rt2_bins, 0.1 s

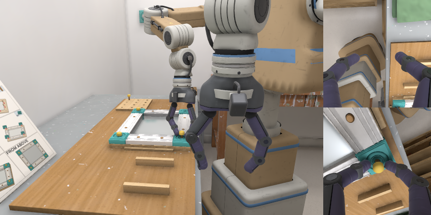R 304 -5 67, 8 17 -98, -59 80 10, 22, tips 0 -18 145, 0 20 147. L 356 349 169, 0 0 -100, 92 -40 0, 58, tips 0 38 146, 0 -37 146. Base. Camera 540 641 374, -24 -92 -30, -96 26 -3

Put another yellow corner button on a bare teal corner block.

0 128 128 128 128 128 128 195 128 128 128 128 128 128 128 128 128 128 128 128 138 128 128 128 128 128 128 128 128 128
